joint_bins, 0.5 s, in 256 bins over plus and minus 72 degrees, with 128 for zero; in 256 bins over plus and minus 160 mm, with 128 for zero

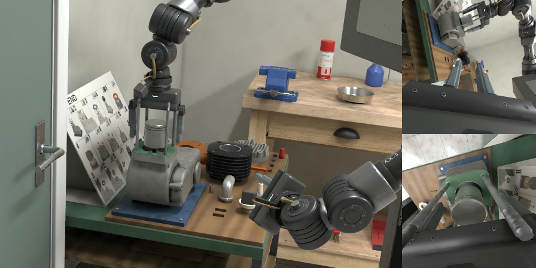R joints 90 8 -124 58 -60 18 87, 633 -170 1014, -1 1 -100, 85 -53 -1, 110. L joints 55 45 -98 64 5 67 -68, 537 224 1031, 1 -100 -9, -53 -8 84, 30. Torso joints 931. Base. Camera 1110 1360 1542, -35 -89 -31, -94 34 8

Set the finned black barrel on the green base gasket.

146 132 132 140 117 135 131 254 128 128 128 128 128 128 128 69 128 128 128 128
